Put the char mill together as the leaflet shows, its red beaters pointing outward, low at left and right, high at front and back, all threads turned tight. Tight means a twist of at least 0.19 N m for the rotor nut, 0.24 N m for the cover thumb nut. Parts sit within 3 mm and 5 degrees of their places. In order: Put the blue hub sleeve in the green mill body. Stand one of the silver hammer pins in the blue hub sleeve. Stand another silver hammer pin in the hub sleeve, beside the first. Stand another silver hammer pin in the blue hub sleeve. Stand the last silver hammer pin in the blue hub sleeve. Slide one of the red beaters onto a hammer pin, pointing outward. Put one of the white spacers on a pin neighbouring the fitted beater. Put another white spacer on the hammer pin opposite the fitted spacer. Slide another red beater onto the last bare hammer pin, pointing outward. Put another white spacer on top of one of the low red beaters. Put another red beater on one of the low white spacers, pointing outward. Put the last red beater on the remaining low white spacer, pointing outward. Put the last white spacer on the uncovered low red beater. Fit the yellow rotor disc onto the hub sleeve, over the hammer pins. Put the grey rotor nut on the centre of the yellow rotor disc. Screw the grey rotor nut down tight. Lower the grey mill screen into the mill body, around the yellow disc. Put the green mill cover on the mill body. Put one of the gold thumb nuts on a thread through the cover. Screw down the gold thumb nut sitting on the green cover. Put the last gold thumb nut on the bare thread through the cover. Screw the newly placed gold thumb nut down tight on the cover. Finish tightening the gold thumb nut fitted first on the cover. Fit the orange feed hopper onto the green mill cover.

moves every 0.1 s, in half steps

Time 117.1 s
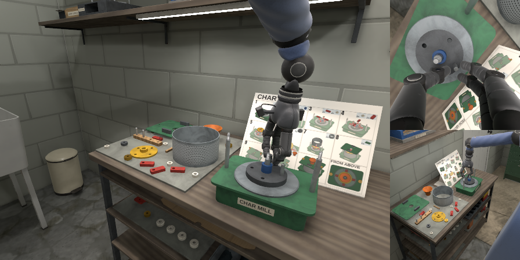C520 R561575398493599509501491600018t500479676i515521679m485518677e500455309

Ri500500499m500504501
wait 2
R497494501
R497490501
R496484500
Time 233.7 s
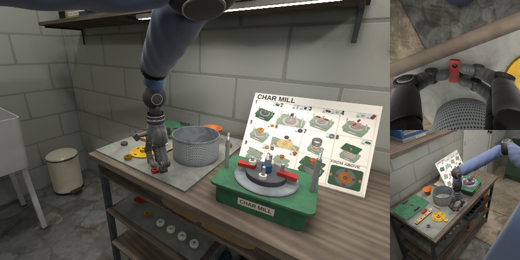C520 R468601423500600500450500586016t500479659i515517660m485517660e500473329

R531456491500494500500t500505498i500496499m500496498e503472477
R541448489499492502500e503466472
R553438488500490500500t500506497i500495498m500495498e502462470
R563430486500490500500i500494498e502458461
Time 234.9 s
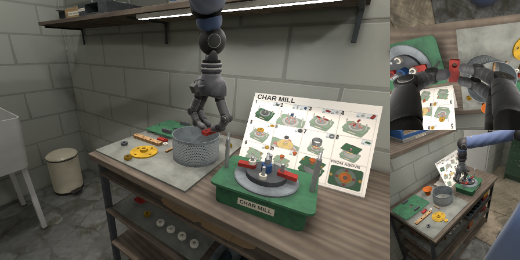C520 R514558412499600500429500571015t500479659i515517661m485517661e498444309

R589462479501486498500
R589482478499486497500
R591500478499486497500
R589516478499486497500
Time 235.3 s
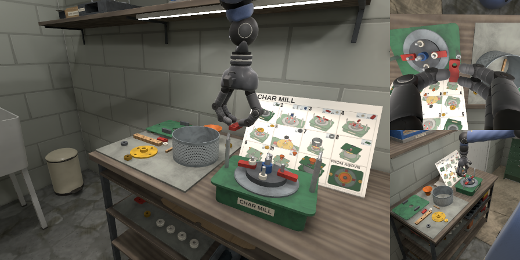C520 R534554408499600500422499562015t500479659i515517661m485517661e497441309

R584532479499486497500
R576542482499488497500e505526531
R563544485499490497500
R553538488499490497500
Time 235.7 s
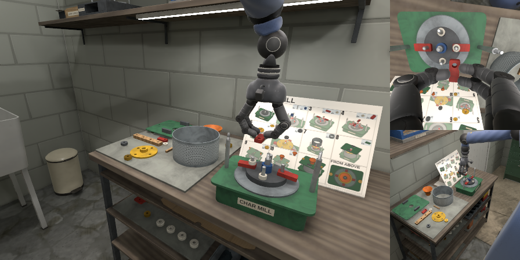C520 R552563404499600500416499555015t500479659i515517661m485517661e498445314

R540532491499492497500e506540519
R530526493499494497500
R519518494
R507508499
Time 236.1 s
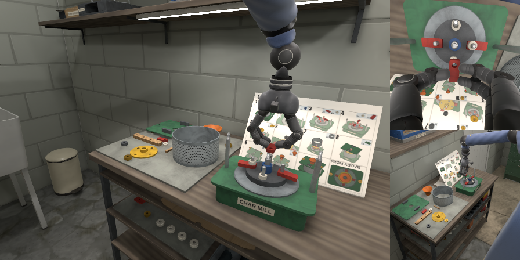C520 R560569402499600499414499551015t500479659i515517661m485517661e499451317

R500500500501500498500
hold
R496496498501500498500
hold
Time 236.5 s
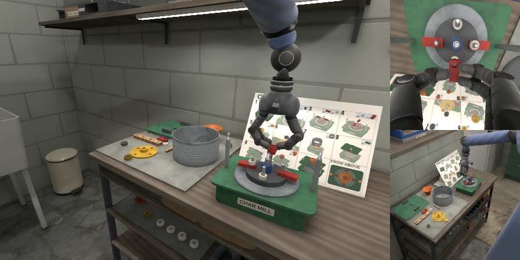C520 R561570402500600500414500551015t500479659i515517661m485517661e499451316

hold
hold
hold
R496498503
R496500504
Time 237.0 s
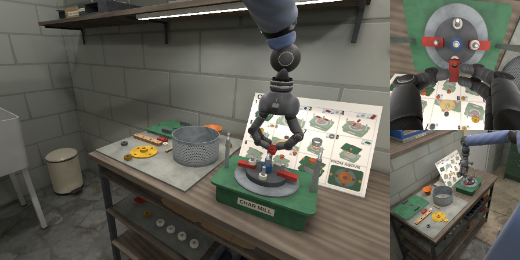C520 R561570402500600500414500551015t500479659i515517661m485517661e499451316

R496506503
R496510500
R496514500
R497516501
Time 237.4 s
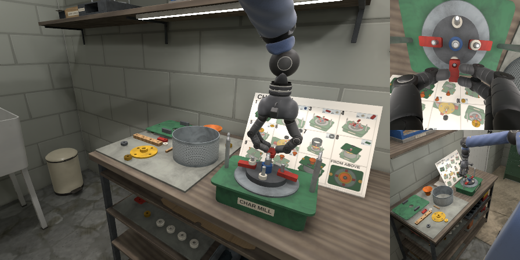C520 R560574403500600500414500551015t500479659i515517661m485517661e499453317

R497518501
R498516499
R496510498
R496506498
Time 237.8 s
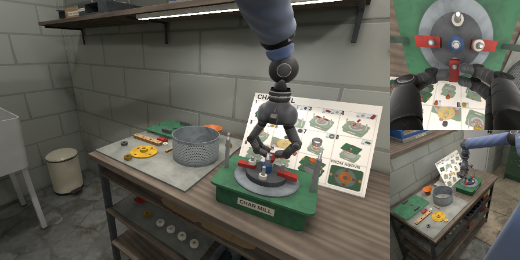C520 R560577403500600500414500550015t500479659i515517661m485517661e500456317

hold
hold
R497494501
R497480501
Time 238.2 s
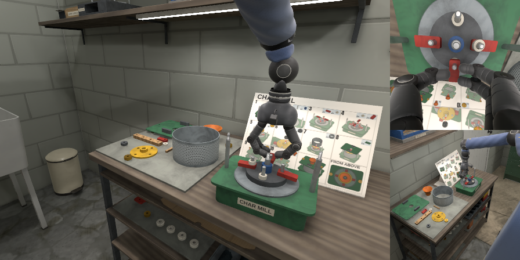C520 R561577403500600500414500551015t500479659i515517661m485517661e500456317

R496466500
R496462500
R496466500
R497474501t500507496i500495498m500494496
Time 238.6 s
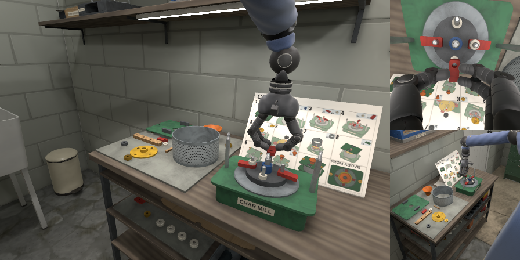C520 R560570403500600500414500551015t500479659i515517661m485517661e499453316

R497484501
hold
hold
hold
R496494498
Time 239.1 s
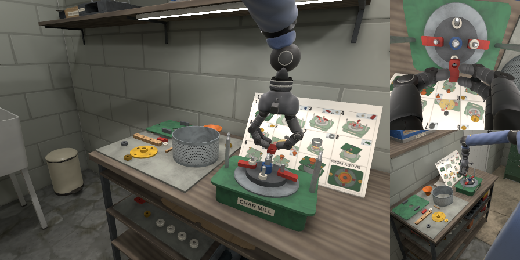C520 R560570403500600500414500551015t500479659i515517661m485517660e499452316

hold
hold
hold
R496500500499500497500
R496504500500500496500
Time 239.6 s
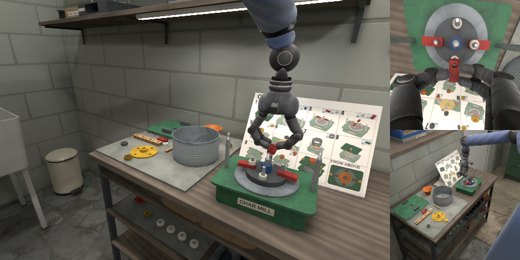C520 R560570403501600500414501550015t500479659i515517661m485517660e499452316

R496506498
R496510498
R498514499
R497516501
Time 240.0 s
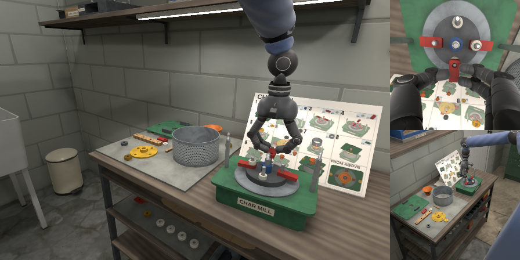C520 R560574402502600500414501551015t500479659i515517661m485517660e500454315

R497516501e501512516
R497516501
R496510500
R496504500
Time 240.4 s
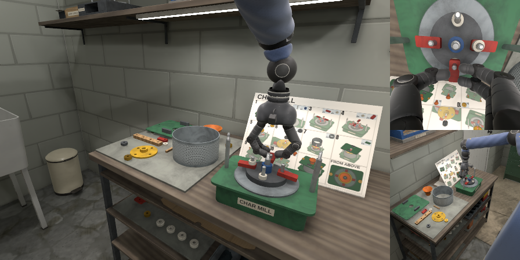C520 R560577402502600500414502551015t500479659i515517661m485517660e500455316

hold
hold
R497496501
hold
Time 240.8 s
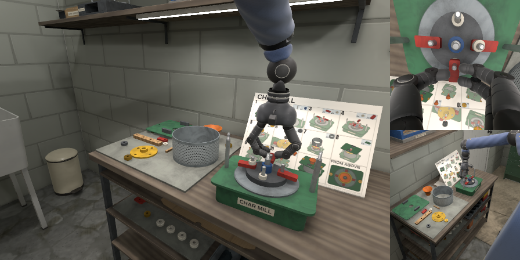C520 R560578403502600500414501551015t500479659i515517661m485517660e500455316

hold
Rt500504498i500498499m500497498
Rt500500501i500499500m500499500
Rt500498500i500502500m500502500
Rt500497500i500503500m500503500
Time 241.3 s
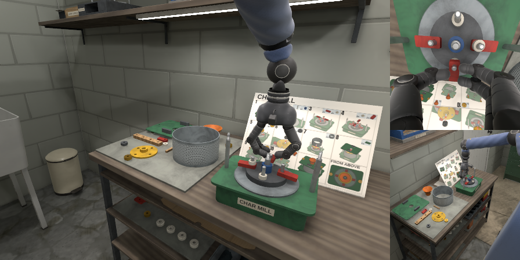C520 R560578403502600500414502551017t500478660i515517661m485517660e500455316

Rt500495499i500507500m500506500
Rt500489500i500514500m500513500
Rt500485504i500520507m500520507
Rt500486507i500517508m500517508
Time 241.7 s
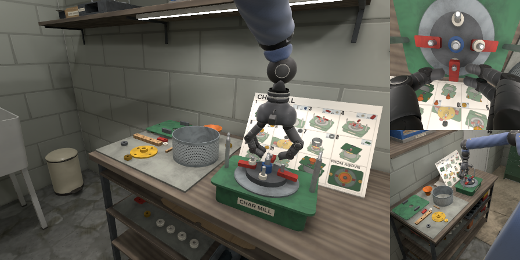C520 R560578403502600500414501551046t500465662i515534665m485533664e500455316

Ri500510506
hold
hold
hold
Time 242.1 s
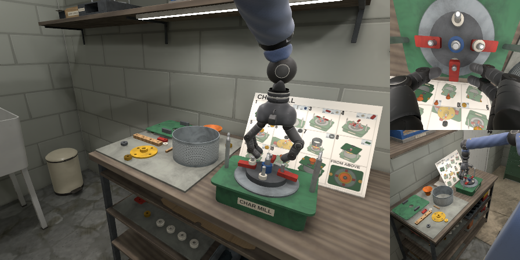C520 R560578403502600500414502551058t500459667i515540668m485539668e500455316

hold
hold
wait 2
R496494500
R495490502
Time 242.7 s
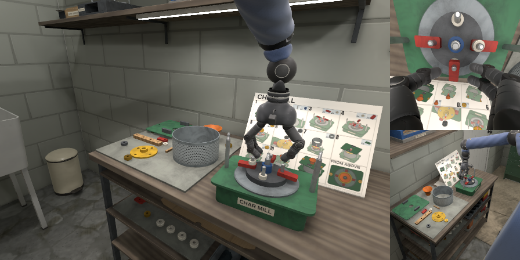C520 R560577403502600500414501551058t500459666i515540668m485539668e500455316

R489484508
R482480513
R474478521
R465476530
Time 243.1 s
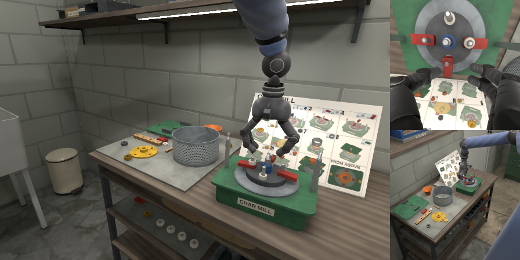C520 R556574406502600500414502551058t500459666i515540668m485539668e499453317

R455476540499500502500
R445478548
R435482559501498503500e495494538
R427484566
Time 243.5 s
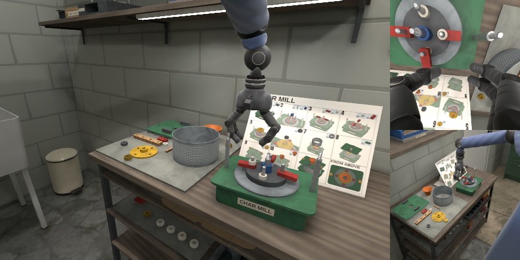C520 R544570418501600500413501550058t500459666i515540668m485539668e499451321

R417486573
R412492577499500502500
R412496579e488504568
R412498582e487504567
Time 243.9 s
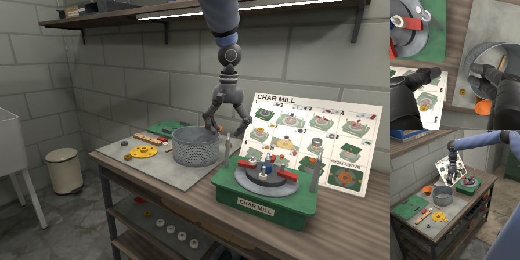C520 R526569434501600500413501550058t500459666i515540668m485539668e496450332

R413496580502498501500e487506563
R416498574e486508560
R421498570
R427496566
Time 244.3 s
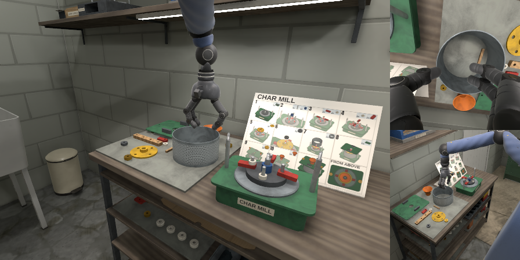C520 R508569450500600500413500549058t500459666i515540668m485539668e493450345

R430496564
R431498562
R433498558500498500500e478504558
R437498554
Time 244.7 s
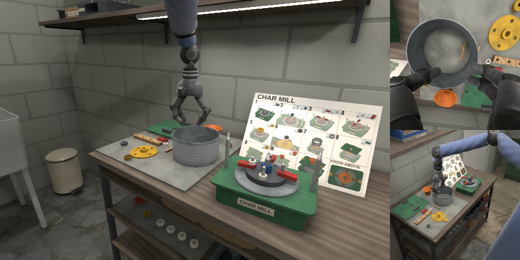C520 R494569463501600500412500548058t500459666i515540668m485539668e489451358

R440500553
R440508553
R440514553
R440520553
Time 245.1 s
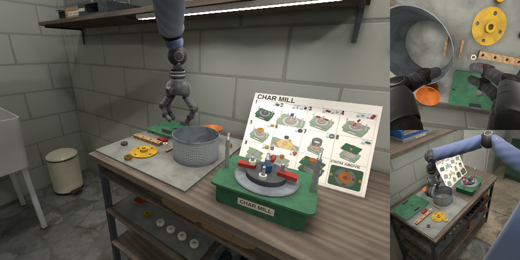C520 R482572475500600500412500548058t500459666i515540668m485539668e484453369

R440530553500498500500e471524557
R441542551e470532561
R445548548e470538556
R451556545
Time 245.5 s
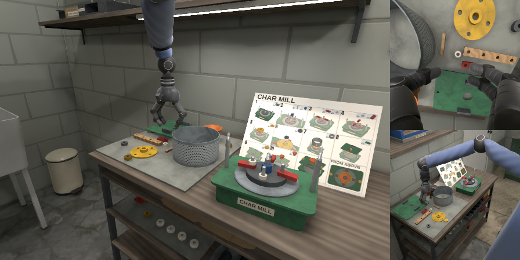C520 R470582486500600499412500548058t500459666i515540668m485539668e477459382

R457558537
R464554531
R471550523
R475540519
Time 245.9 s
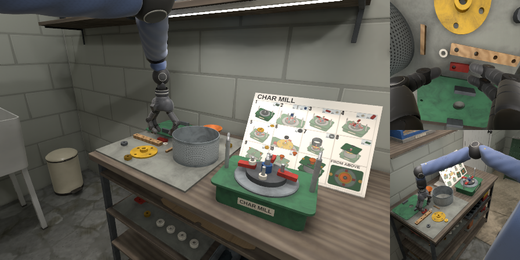C520 R463594492500600499412500548058t500459666i515540668m485539668e472468390

R480528513
R487516509
R494508504
hold
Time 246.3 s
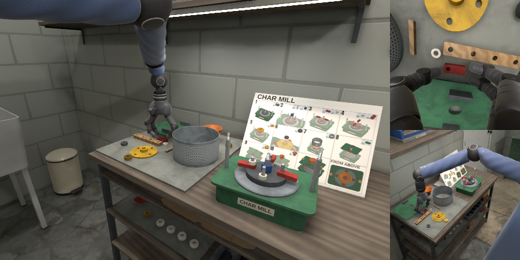C520 R461598494500600500412500548058t500459666i515540668m485539668e470472393

hold
hold
hold
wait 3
R496508503500508500500
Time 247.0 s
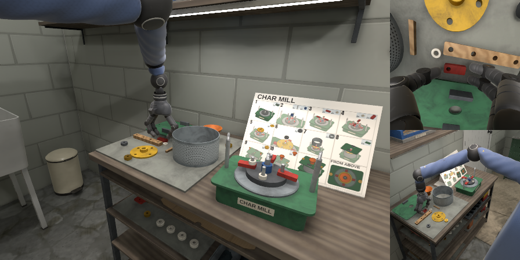C520 R461598494500600500412500548058t500459666i515540668m485539668e470472393

R498518504500516500500
R496520503500512500500
R497512501
R497506501
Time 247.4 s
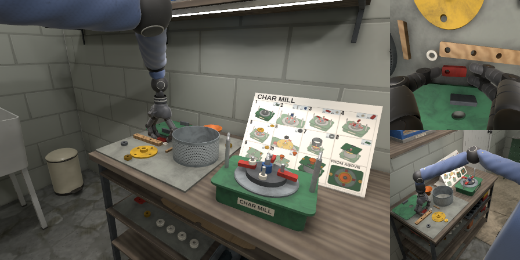C520 R461602494500600500416500554058t500459666i515540668m485539668e470476393

R498500499
hold
Rt500499501
Rt500502498i500496494m500496494
R497500501t500505492i500495492m500496492
R497502501m500496493
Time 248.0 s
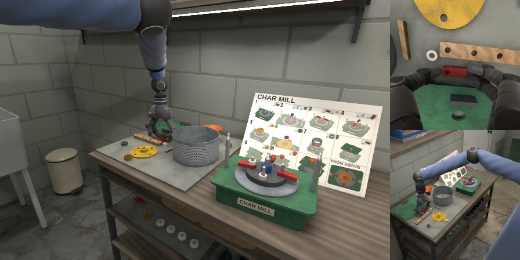C520 R461602494500600500416500554052t500461664i515536663m485536663e470476393

R496504500i500496497m500496497
R496504500t500497504i500496499m500495499
R498502499t500496507i500496500
Rt500500504i500499500m500499500
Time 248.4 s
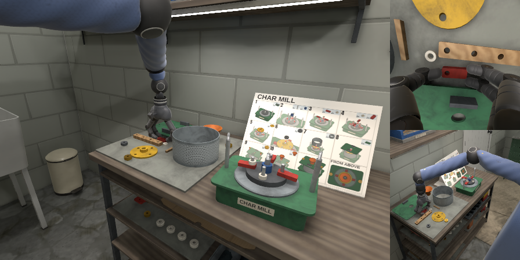C520 R461603494500600500416500554049t500461663i515532660m485532660e470477393

Rt500505499i500499499m500499499
R497500501t500506498i500499499
R496490500t500506495i500497499m500497499e497496505
R497480496500498500500t500506496i500496500e499484502
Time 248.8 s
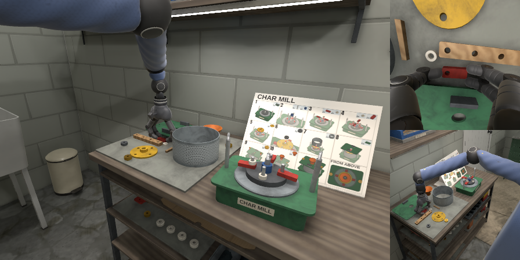C520 R461603494500600500416500554047t500463662i515532660m485532660e470476393

R498474490500494500500t500506496i500496499m500496499e504480496
R496472480500488500500i500495499m500494499e512482486
R499462470500480500500t500505498i500494498e520472474
R499456462500472500500e523468467
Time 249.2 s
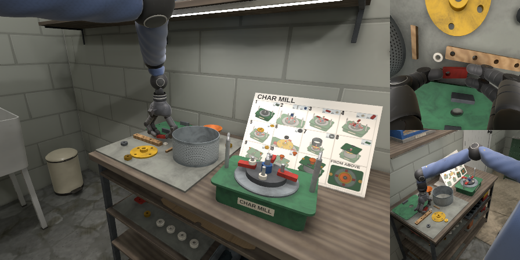C520 R461597490500600500411500546045t500465660i515532661m485532661e473470389

R498450450500466500500e528462458
R498446441498460499500e529452452
R499446430498452499500e529448445
R500448424497446501500t500506498m500494498e529444438
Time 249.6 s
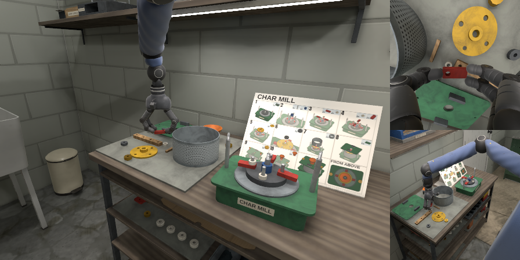C520 R461586477501600501402501517045t500464660i515532661m485532661e480459378

R501454418497442501500e528448436
R500460415497440501500e526454435
R500468415497442501500e524458434
R499480417497442501500e520464436
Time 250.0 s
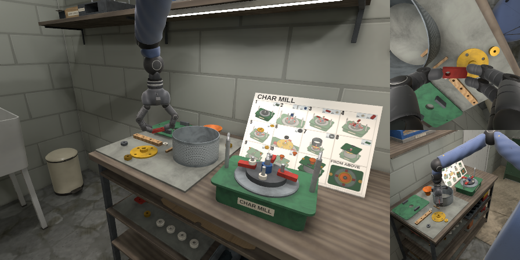C520 R462578459500600501404501474045t500464660i515532661m485532661e486447362

R498494419498444499500e519472440
R498508423500446500500e519486445
R500524428497450501500
R499536435497454501500
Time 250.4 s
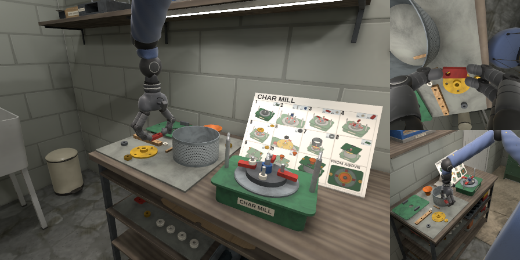C520 R462580442500600501422501437045t500464660i515532661m485532661e490443350

R498546441497460501500
R498550450500466500500
R498554459500472500500
R498552468500480500500e509530491
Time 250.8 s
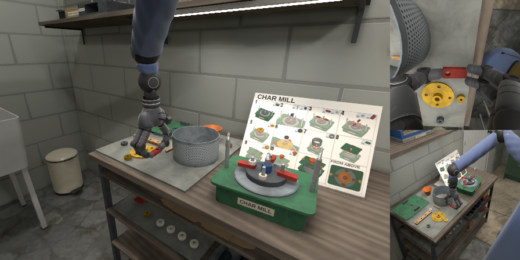C520 R463592431500600500442500419045t500464660i515532661m485532661e493448344

R498546477500486500500e505526498
R496538485500488500500
R498526490
R498512495500498500500
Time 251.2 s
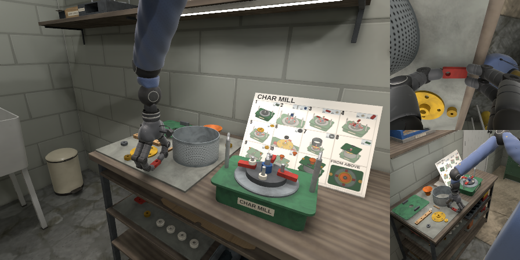C520 R463601427500600500449500414045t500464660i515532661m485532661e494452344

R497502496500498500500
hold
R497498501
hold
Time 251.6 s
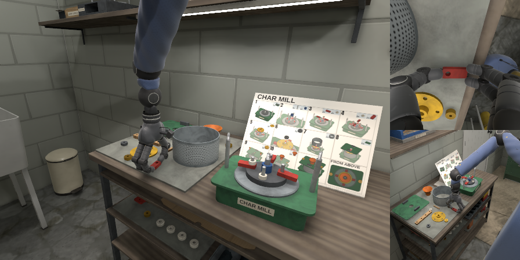C520 R463602427499600500450500413045t500464660i515532661m485532661e494453343

hold
hold
hold
R497500501
R497506501501500498500
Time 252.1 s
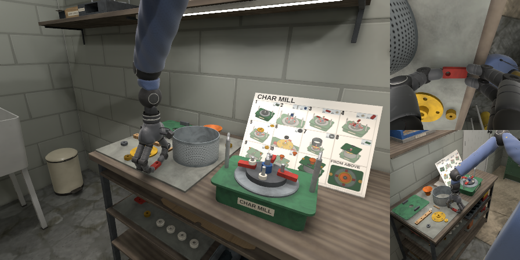C520 R463602427500600500450500413045t500464660i515532661m485532661e494453344

R498506499
R498504499
R498504499
hold
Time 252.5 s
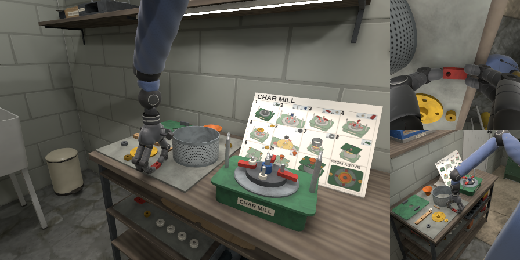C520 R463603427500600500450500413042t500465659i515527659m485533660e494454344

hold
Rt500504499m500495499
R498500499t500501500m500498500
R497496501t500499501i500501500m500501500
R496494500t500498503i500503500m500502500
R496490500t500498505i500504500m500504503
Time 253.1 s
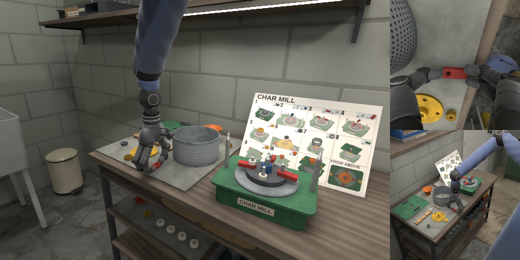C520 R463603427500600500450500413045t500463661i515528659m485534660e494453344

R498486499t500495508i500505500m500505505
R498478499t500494509i500508508m500505508
R497474501t500497503m500504507
R497480501t500499500i500507508
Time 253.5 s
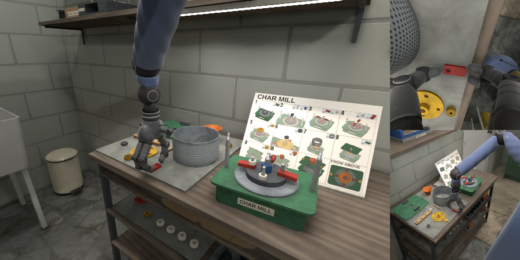C520 R463599427500600500450500413058t500458670i515536665m485540668e494451342

Ri500505504
Rt500497500
Rt500501499
Rt500503497i500496494m500496494
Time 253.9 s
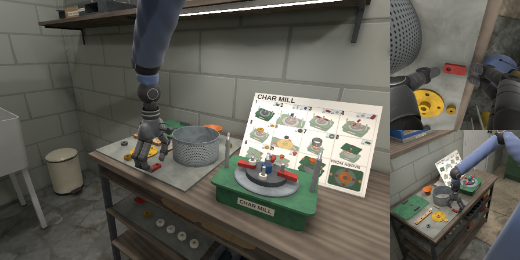C520 R463598427500600500450500413062t500457669i515541669m485541670e494451342

R497496501500502500500t500514490i500488491m500488490
R497494501500504500500t500511490i500488492m500489491
R497492501500510500500t500507493i500491496m500490495
R497492501500516500500t500502498i500498499m500498499
